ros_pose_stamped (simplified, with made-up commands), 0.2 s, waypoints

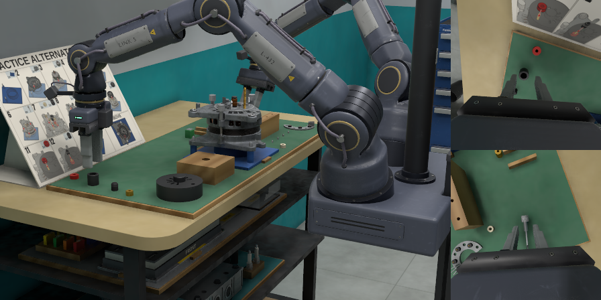R 543 -320 42, 11 40 -91, 97 -25 0, 30. L 590 347 67, 0 0 -100, 20 -98 0, 38. Base. Camera -387 1596 547, 44 -85 -28, -89 -46 1
right_pose: {position: {x: 0.5428, y: -0.3201, z: 0.0422}, orientation: {x: -0.774, y: -0.596, z: -0.170, w: 0.130}}
right_gripper: {position: 0.0300}
left_pose: {position: {x: 0.5904, y: 0.3472, z: 0.0674}, orientation: {x: -0.995, y: -0.102, z: -0.001, w: 0.001}}
left_gripper: {position: 0.0383}
base: {forward: 0.0000, left: 0.0000, turn_left: 0.000}

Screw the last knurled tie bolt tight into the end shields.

right_pose: {position: {x: 0.5437, y: -0.3147, z: 0.0550}, orientation: {x: -0.785, y: -0.605, z: -0.106, w: 0.083}}
left_pose: {position: {x: 0.5899, y: 0.3482, z: 0.0669}, orientation: {x: -0.995, y: -0.103, z: 0.002, w: 0.000}}
base: {forward: 0.0000, left: 0.0001, turn_left: 0.000}
